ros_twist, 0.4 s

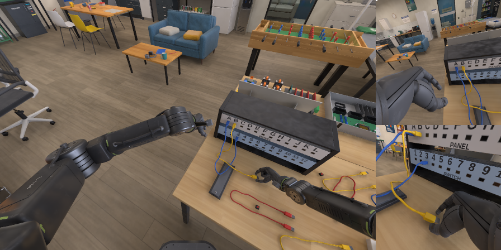R 434 -349 15, 12 52 -85, 97 -23 0, 13, tips 12 21 104, 12 58 106, 6 36 61, -8 33 54, -18 33 48. L 507 -68 287, -3 -44 -90, -100 6 0, 11, tips 13 -23 104, 13 -56 105, 5 -37 62, -9 -34 55, -18 -33 49. Base. Head 0 48. Camera 132 -2 742, 67 0 -75, 0 -100 0

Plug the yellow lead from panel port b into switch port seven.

right_twist: {linear: {x: 0.004, y: 0.010, z: 0.000}, angular: {x: 0.00, y: 0.00, z: 0.00}}
right_gripper: {position: 0.013}
right_thumb: {thumb_x: 0.000, thumb_y: 0.000, thumb_z: 0.000}
right_index: {index_x: 0.000, index_y: 0.000, index_z: 0.000}
right_middle: {middle_x: 0.000, middle_y: 0.000, middle_z: 0.000}
right_ring: {ring_x: 0.000, ring_y: 0.000, ring_z: 0.000}
right_little: {little_x: 0.000, little_y: 0.000, little_z: 0.000}
left_twist: {linear: {x: 0.000, y: 0.000, z: 0.000}, angular: {x: 0.00, y: 0.00, z: 0.00}}
left_gripper: {position: 0.011}
left_thumb: {thumb_x: 0.000, thumb_y: 0.000, thumb_z: 0.000}
left_index: {index_x: 0.000, index_y: 0.000, index_z: 0.000}
left_middle: {middle_x: 0.000, middle_y: 0.000, middle_z: 0.000}
left_ring: {ring_x: 0.000, ring_y: 0.000, ring_z: 0.000}
left_little: {little_x: 0.000, little_y: 0.000, little_z: 0.000}
cmd_vel: {linear: {x: 0.000, y: 0.000}, angular: {z: 0.000}}
head: {pan: 0.00, tilt: 0.00}
